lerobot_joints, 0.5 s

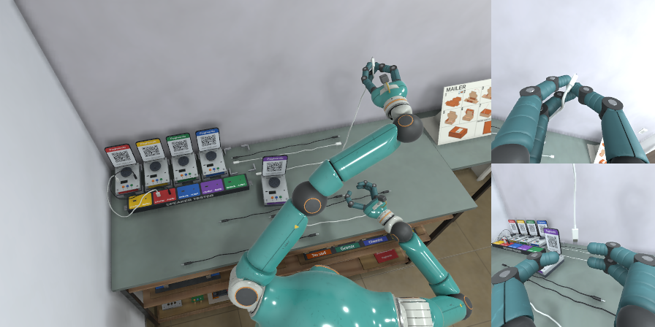R joints 34 52 -14 128 -132 25 -79, 527 -110 245, 70 71 -1, 71 -70 0, 38, tips 0 -28 130, 12 27 131, -12 27 131. L joints 162 13 -93 30 -123 77 0, 605 -56 752, 96 28 1, 24 -85 46, 0, tips 0 5 144, 12 -11 147, -12 -1 145. Torso joints 438. Base. Camera -253 173 1388, 59 10 -80, 16 -99 -1
{"right_j1.pos": 33.7, "right_j2.pos": 52.3, "right_j3.pos": -13.5, "right_j4.pos": 128.1, "right_j5.pos": -131.6, "right_j6.pos": 25.4, "right_j7.pos": -78.7, "right_grip.pos": 30, "right_thumb_x.pos": 0.0, "right_thumb_y.pos": -27.9, "right_thumb_z.pos": 129.8, "right_index_x.pos": 11.5, "right_index_y.pos": 26.6, "right_index_z.pos": 130.6, "right_middle_x.pos": -11.5, "right_middle_y.pos": 27.1, "right_middle_z.pos": 130.8, "left_j1.pos": 162.4, "left_j2.pos": 13.1, "left_j3.pos": -93.4, "left_j4.pos": 30.5, "left_j5.pos": -122.8, "left_j6.pos": 77.3, "left_j7.pos": -0.2, "left_grip.pos": 0, "left_thumb_x.pos": 0.0, "left_thumb_y.pos": 4.7, "left_thumb_z.pos": 144.3, "left_index_x.pos": 11.5, "left_index_y.pos": -11.0, "left_index_z.pos": 147.0, "left_middle_x.pos": -11.5, "left_middle_y.pos": -1.1, "left_middle_z.pos": 144.6, "t1.pos": 437.9, "forward.pos": 0.0, "left.pos": 0.0, "turn_left.pos": 0.0}

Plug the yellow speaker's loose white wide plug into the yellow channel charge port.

{"right_j1.pos": 36.3, "right_j2.pos": 46.8, "right_j3.pos": -14.6, "right_j4.pos": 125.9, "right_j5.pos": -136.1, "right_j6.pos": 28.4, "right_j7.pos": -78.2, "right_grip.pos": 30, "right_thumb_x.pos": 0.0, "right_thumb_y.pos": -28.0, "right_thumb_z.pos": 129.8, "right_index_x.pos": 11.5, "right_index_y.pos": 26.7, "right_index_z.pos": 130.5, "right_middle_x.pos": -11.5, "right_middle_y.pos": 27.2, "right_middle_z.pos": 130.7, "left_j1.pos": 162.3, "left_j2.pos": 13.7, "left_j3.pos": -93.5, "left_j4.pos": 31.4, "left_j5.pos": -122.8, "left_j6.pos": 77.3, "left_j7.pos": 0.1, "left_grip.pos": 0, "left_thumb_x.pos": 0.0, "left_thumb_y.pos": -7.1, "left_thumb_z.pos": 137.8, "left_index_x.pos": 11.5, "left_index_y.pos": 2.2, "left_index_z.pos": 141.8, "left_middle_x.pos": -11.5, "left_middle_y.pos": 4.4, "left_middle_z.pos": 141.7, "t1.pos": 437.9, "forward.pos": -0.1, "left.pos": 0.2, "turn_left.pos": 0.0}
